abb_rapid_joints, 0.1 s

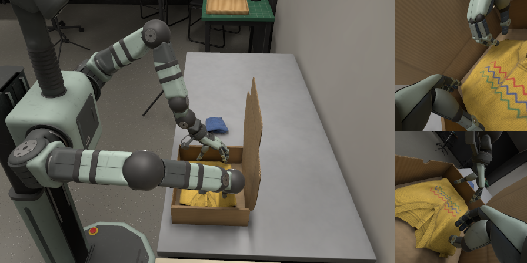R joints 106 17 38 73 0 -39 -92, 554 -41 845, -1 7 -100, 2 100 7, 20, tips 12 23 104, 18 55 105, 4 56 105, -10 56 102. L joints 129 1 23 114 25 21 10, 510 116 844, -1 0 -100, -100 -2 1, 81, tips 12 12 103, 18 -89 104, 3 -90 105, -11 -91 101. Torso joints 691. Base. Camera 505 -791 1702, -4 78 -63, 100 5 0
T_ROB_R: MoveAbsJ [105.7,16.6,38.5,73.0,0.2,-39.3,-91.8], vmax, fine, tool0;
T_ROB_R: g_MoveTo 19.9;
T_ROB_R: Set_thumb [12.5,22.8,104.4];
T_ROB_R: Set_index [18.2,55.1,104.8];
T_ROB_R: Set_middle [3.6,55.6,105.3];
T_ROB_R: Set_ring [-10.4,56.1,101.9];
T_ROB_L: MoveAbsJ [128.5,0.5,22.7,114.4,25.0,20.7,10.2], vmax, fine, tool0;
T_ROB_L: g_MoveTo 80.6;
T_ROB_L: Set_thumb [12.3,11.7,102.7];
T_ROB_L: Set_index [17.7,-88.6,104.4];
T_ROB_L: Set_middle [3.1,-90.4,105.0];
T_ROB_L: Set_ring [-11.0,-91.1,101.5];
Set_torso [690.7];
Set_base [0.0,0.0,0.0];

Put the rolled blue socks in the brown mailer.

T_ROB_R: MoveAbsJ [111.0,19.2,38.8,79.0,1.8,-36.3,-88.6], vmax, fine, tool0;
T_ROB_R: g_MoveTo 20.7;
T_ROB_R: Set_thumb [12.6,22.0,104.4];
T_ROB_R: Set_index [17.4,55.5,105.5];
T_ROB_R: Set_middle [4.2,56.1,105.2];
T_ROB_R: Set_ring [-10.4,56.4,101.9];
T_ROB_L: MoveAbsJ [133.0,1.3,23.4,117.3,25.7,19.7,10.7], vmax, fine, tool0;
T_ROB_L: Set_thumb [12.5,11.8,103.4];
T_ROB_L: Set_index [17.7,-90.4,104.5];
T_ROB_L: Set_middle [3.1,-90.7,104.9];
T_ROB_L: Set_ring [-10.9,-91.4,101.3];
Set_base [0.1,0.1,0.0];
